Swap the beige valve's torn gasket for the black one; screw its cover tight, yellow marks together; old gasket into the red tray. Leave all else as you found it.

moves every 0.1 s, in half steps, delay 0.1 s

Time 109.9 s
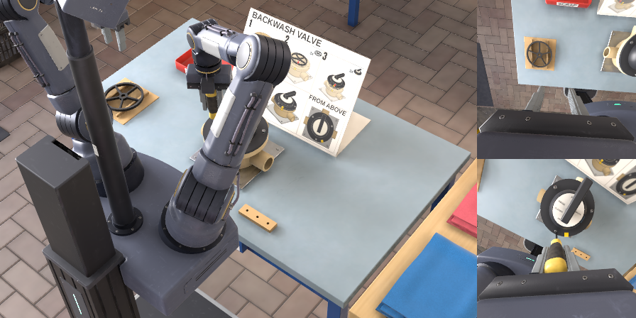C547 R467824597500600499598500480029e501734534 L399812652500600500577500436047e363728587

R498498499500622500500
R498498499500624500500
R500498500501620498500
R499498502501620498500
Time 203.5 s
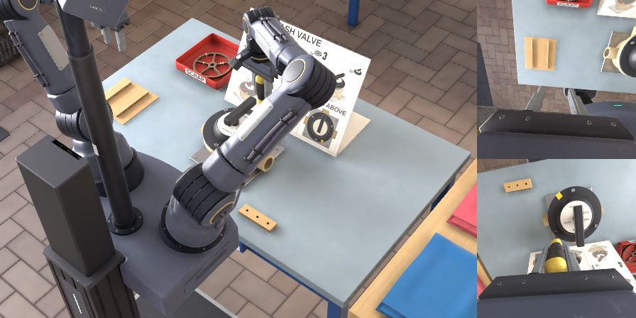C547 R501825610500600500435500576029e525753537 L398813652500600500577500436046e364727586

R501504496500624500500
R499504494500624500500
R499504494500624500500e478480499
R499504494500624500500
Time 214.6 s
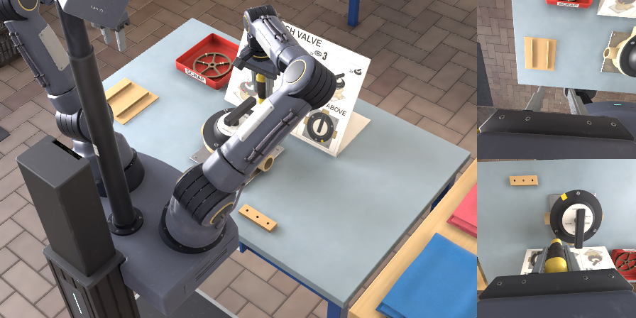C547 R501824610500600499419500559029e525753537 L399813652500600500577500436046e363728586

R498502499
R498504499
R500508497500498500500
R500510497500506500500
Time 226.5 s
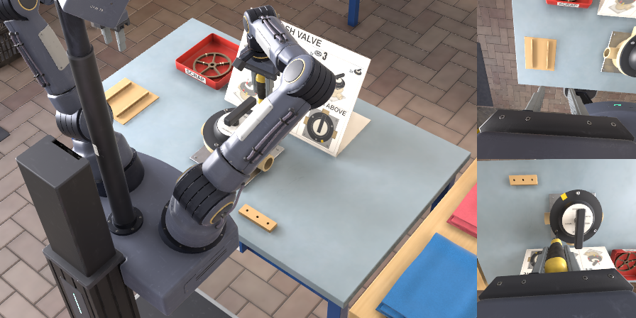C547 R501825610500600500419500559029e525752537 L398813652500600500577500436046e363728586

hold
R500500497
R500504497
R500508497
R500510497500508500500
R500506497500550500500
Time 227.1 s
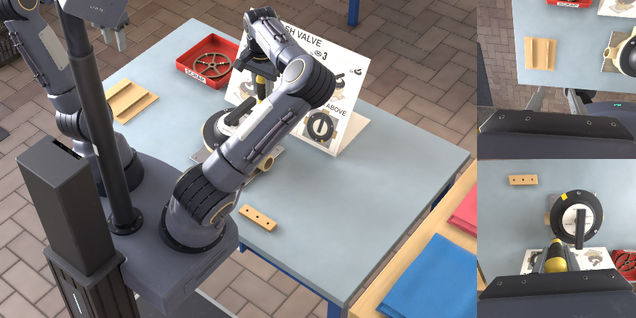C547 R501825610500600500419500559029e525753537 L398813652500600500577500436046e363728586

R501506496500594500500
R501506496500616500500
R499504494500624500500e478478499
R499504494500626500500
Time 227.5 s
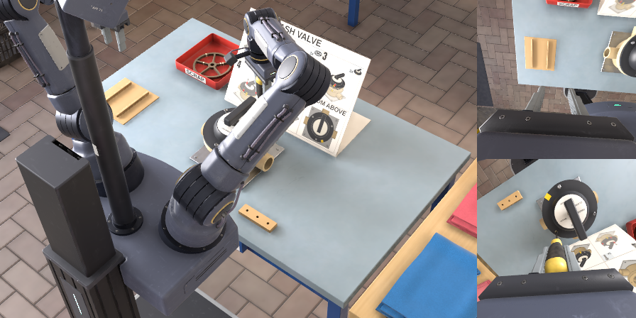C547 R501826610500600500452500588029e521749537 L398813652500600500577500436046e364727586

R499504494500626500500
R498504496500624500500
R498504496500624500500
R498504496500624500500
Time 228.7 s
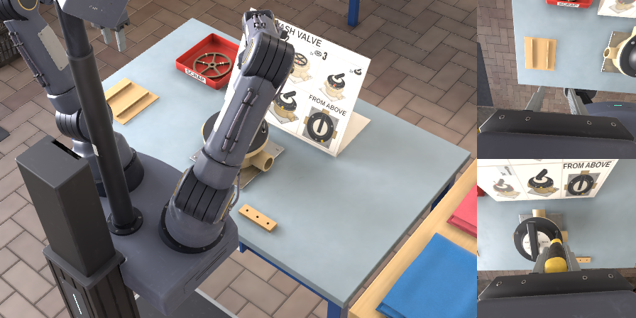C547 R500826609500600500574500432029e504737538 L398813652500600500577500436046e364727587

R498504499501626498500e477492508
R500504500501624498500
R500504500501622498500
R502504501500624500500
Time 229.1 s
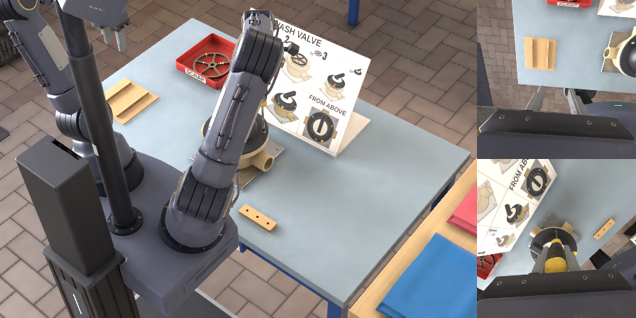C547 R499826610500600500494500400029e498735539 L398813652500600500577500436046e364727587

R500504500500616500500
R501504498501576498500
R500504497501528498500
hold
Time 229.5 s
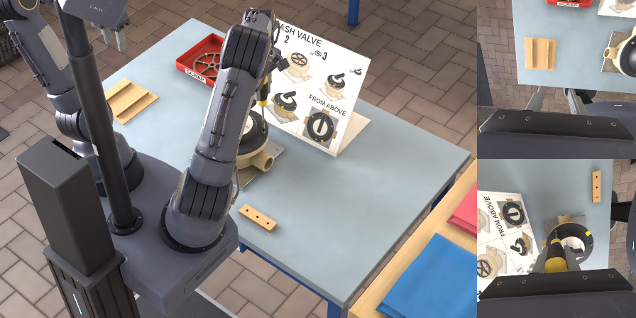C547 R500826610500600499429499429029e493733541 L398813652500600500577500436046e364727587

hold
R500496497
R500490497500492500500
R500488497500452500500
R499492494500406500500
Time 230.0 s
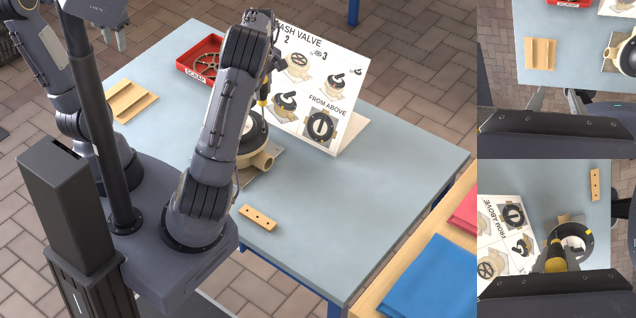C547 R500826610500600500426500433029e493733540 L398813652500600500577500436046e364728587

R499498494502382501500
R499498494502378501500
R501498496500380500500
R501498496500380500500
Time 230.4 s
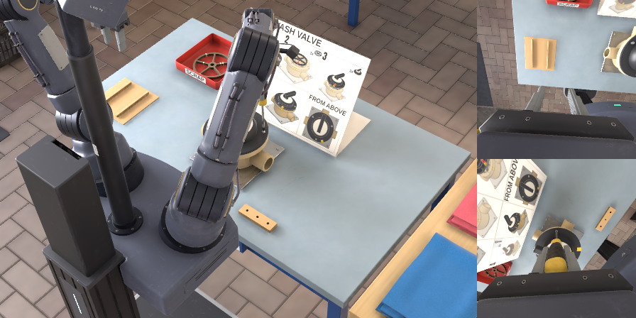C547 R499825610500600500485500401029e498734538 L398813652500600500577500436046e363727586

R501498496500378500500e534514495
R501498496500378500500
R501500496500378500500
R501500496500378500500
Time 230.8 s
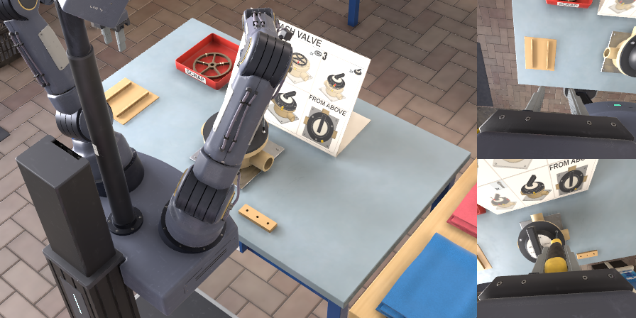C547 R500825609500600500575500434029e504736537 L398813652500600500577500436046e363727586

R502498497500380500500
R502498497500376500500
R504500498500376500500
R503500500500376500500e533522499
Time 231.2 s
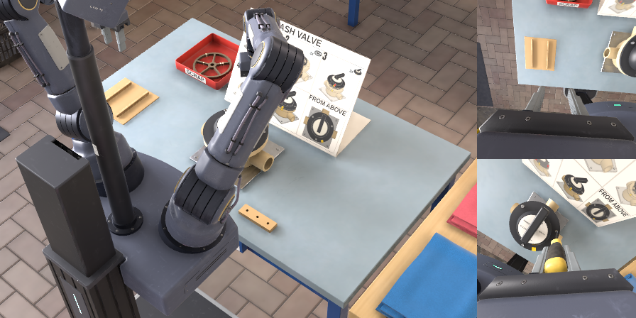C547 R500825609500600500599500517029e509739536 L398813652500600500577500436046e363727586

R501498498500378500500
R501498498500380500500
R500498500500378500500
R500498500500380500500
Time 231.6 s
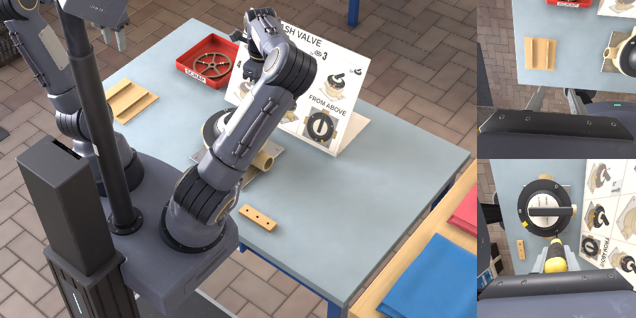C547 R501825609500600500557500582029e516744536 L398813652500600500577500436046e363727586

R500498500502380501500
R500498500502378501500e532530504
R499500502500380500500
R497500500500388500500
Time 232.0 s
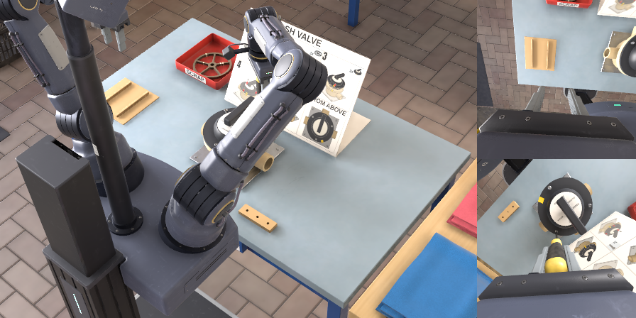C547 R501825610499600500461500592029e521749536 L398813652500600500577500436046e363727586

R498498499500426500500
R500498497
hold
hold
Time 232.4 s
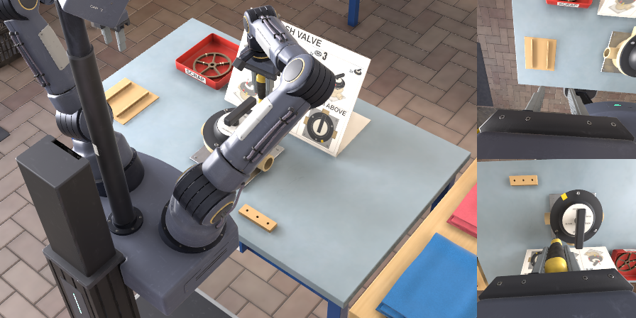C547 R501825610500600499419500559029e525752537 L398813652500600500577500436046e363727586

R498500499
R498504499500498500500
R498508499
R500510497500508500500
R501506496500550500500
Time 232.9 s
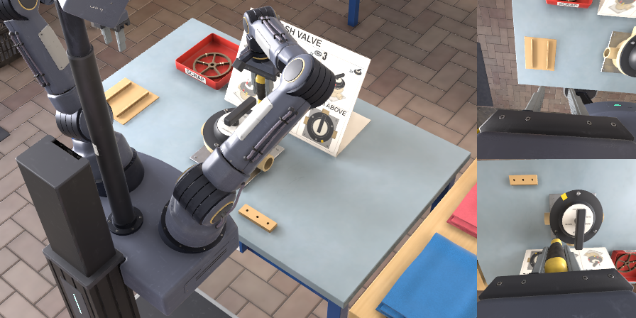C547 R500826610500600499419500559029e525753538 L398813652500600500577500436046e363727586

R501506496502594501500
R499506494500616500500
R499504494500622500500e477480498
R499504494500624500500
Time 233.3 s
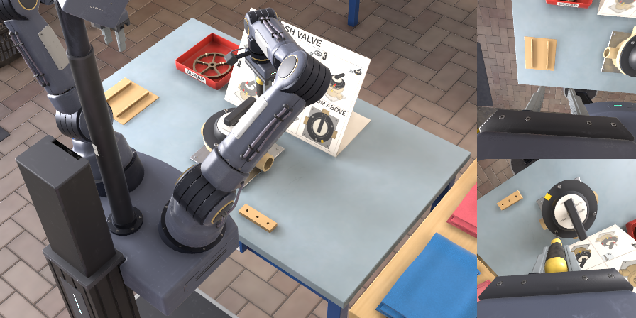C547 R501826610500600500462500592029e521749537 L399813652500600500577500436046e364727587

R498504496500616500500
R498504496500592500500
R498504496500564500500
R500504497500546500500
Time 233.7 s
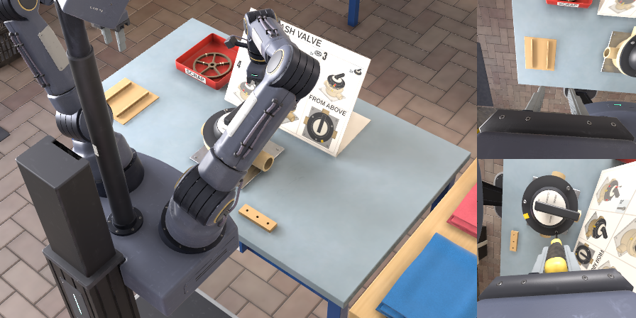C547 R501826610500600500534500594029e516744536 L398813652500600500577500436046e363728586

R498504499500544500500
R500504497502544501500
R500504497502544501500
R497504498502544501500
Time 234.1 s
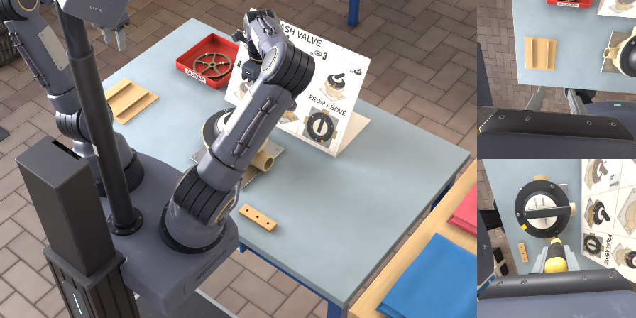C547 R501826609500600500567500574029e514743536 L398813652500600500577500436046e364728587

R497504498500542500500
R498504499500534500500
R500504497502524501500
R500504497502518501500
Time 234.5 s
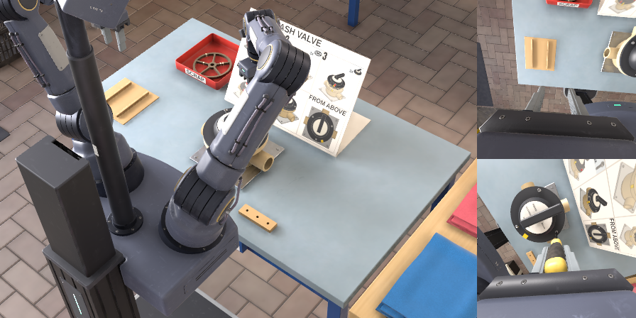C547 R500826609500600499584500555029e512741537 L398813652500600500577500436046e364728587

R500504497502516501500
R498504499500516500500
R498504499500518500500
R500498497500496500500
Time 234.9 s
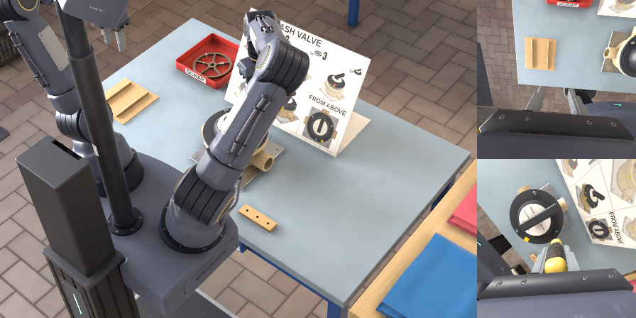C547 R500826609500600500590500544029e511741537 L398813652500600500577500436046e363728586

hold
hold
hold
hold
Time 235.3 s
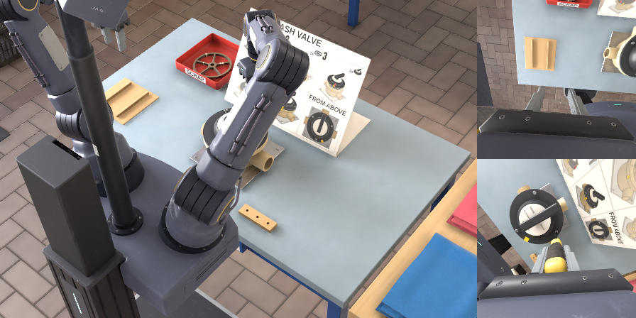C547 R500826609500600500589500545029e511741536 L398813652500600500577500436046e363728586

R500494497
R500490497500498500500
R494484491500488500500
R489480485500472500500
R478478472502446501500
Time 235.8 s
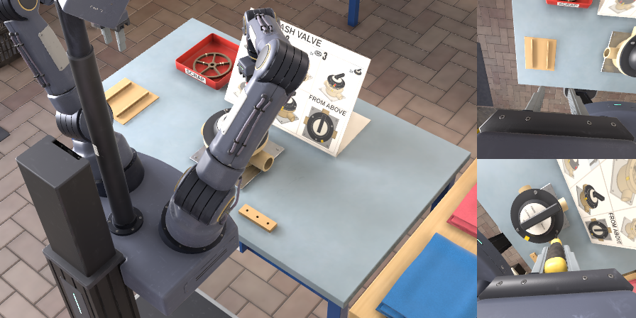C547 R500825609500600499587500549029e511740536 L398813652500600500577500436046e363728586

R467478461502422501500
R460482453500404500500
R456484451500394500500
R452488458500390500500
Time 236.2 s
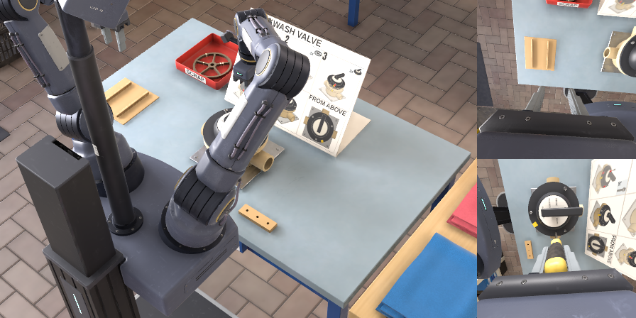C547 R494821602500600500552500585029e511738529 L398813652500600500577500436046e363728586

R447492471500392500500
R439496488499394502500e515514516
R436500500499394502500e520522534
R435504507500394500500
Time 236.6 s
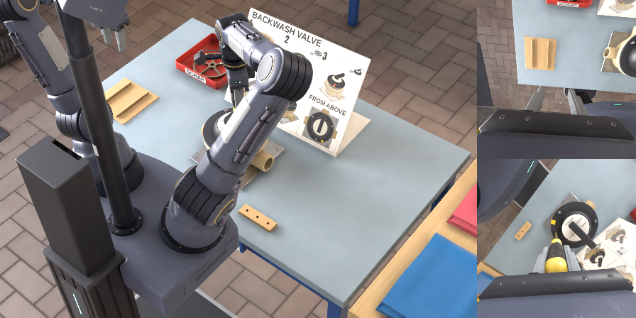C547 R483819596500600500476500597029e513739527 L398813652500600500577500436046e363728586

R439506510500400500500
R448510507502410501500
R462514505502426501500
R479514502502450501500
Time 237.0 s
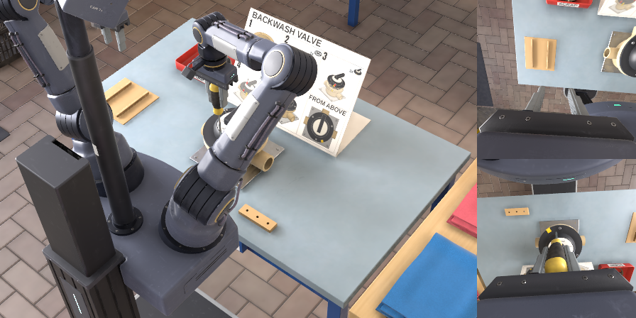C547 R471820598500600499421501561029e515744537 L398813652500600500577500436046e363728586

R493510500500470500500
R500504497
R500500497500496500500
hold
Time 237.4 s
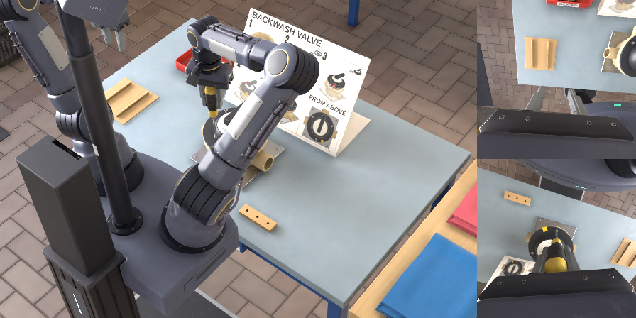C547 R467823598500600500405500532029e516746540 L398813652500600500577500436046e363728586

hold
hold
R500506497
R500512497
R500514497
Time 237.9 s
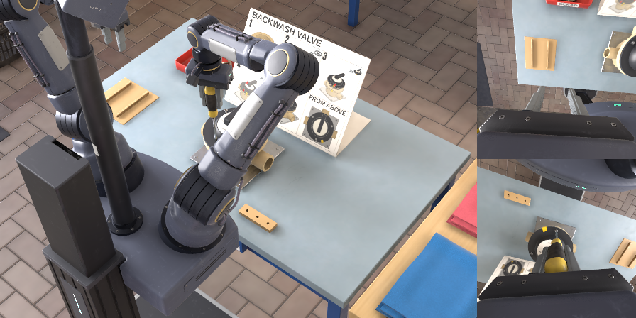C547 R467824598500600500405500531029e516746540 L398813652500600500577500436046e363728586

R500510497500508500500
R502506497500550500500
R502506497500596500500
R501506496500616500500
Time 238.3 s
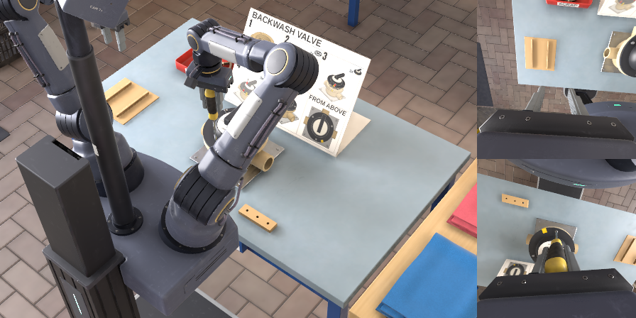C547 R467825598500600500411500545029e515746540 L398813652500600500577500436046e364728586

R501506496500624500500e472476487
R501506496500622500500
R499506494500624500500
R499506494501626498500
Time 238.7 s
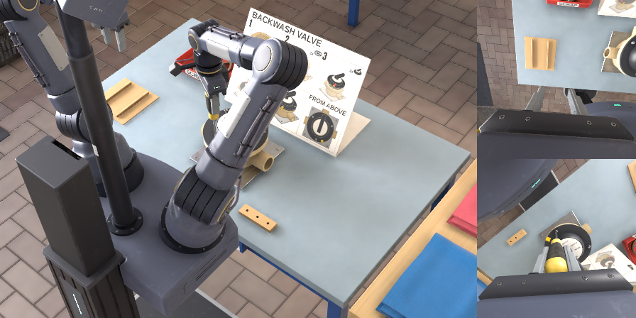C547 R468825598500600499475501597029e509740537 L398813652500600500577500436046e364728587

R499506494501624498500
R499506494502624501500
R498506496502624501500
R498506496500622500500
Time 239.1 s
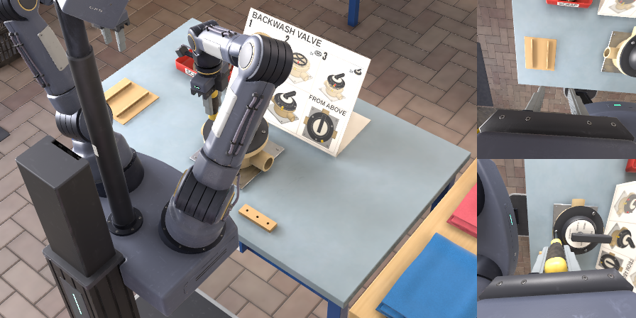C547 R468825597500600500561500579029e502735535 L398813652500600500577500436046e364728587

R497506498500622500500
R497506498500626500500
R497506498503624500500e477490498
R497506498503624500500
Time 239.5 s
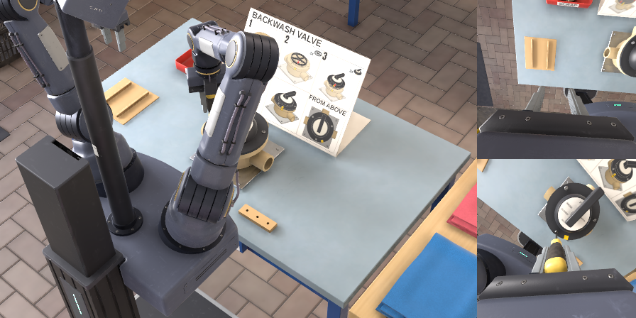C547 R467825597500600499600500502029e495732534 L398813652500600500577500436046e364728587

R498506499502624501500
R500506500502622501500
R498506499500624500500
R499506502501624498500
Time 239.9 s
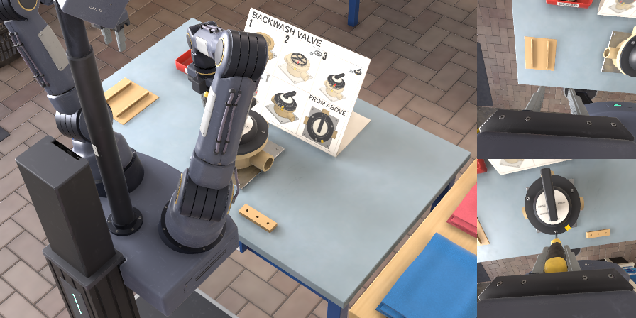C547 R467825597500600500564500423029e490730533 L398813652500600500577500436046e364728587

R499506502501624498500
R500506500503622500500
R501506498503614500500
R501506498502574501500
